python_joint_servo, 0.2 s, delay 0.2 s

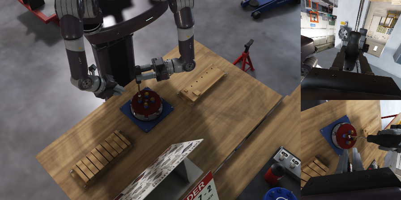R joints 33 15 64 83 -133 -52 112, 345 -221 1089, 5 65 -76, 7 76 65, 12. L joints -16 47 58 59 -95 -90 17, 343 -123 1133, -34 -94 -3, 94 -34 -1, 32. Torso joints 930. Base. Camera 1092 -546 2173, -48 31 -82, 57 82 -2
right.servo_j([0.572, 0.258, 1.111, 1.442, -2.324, -0.900, 1.955])
right.gripper.move(0.012)
left.servo_j([-0.276, 0.816, 1.007, 1.025, -1.652, -1.566, 0.301])
left.gripper.move(0.032)
torso.move(0.930)
base.move(0.000, 0.000, 0.000)

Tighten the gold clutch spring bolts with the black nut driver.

right.servo_j([0.572, 0.259, 1.110, 1.442, -2.326, -0.901, 1.956])
left.servo_j([-0.278, 0.832, 1.003, 1.014, -1.649, -1.567, 0.300])
left.gripper.move(0.023)
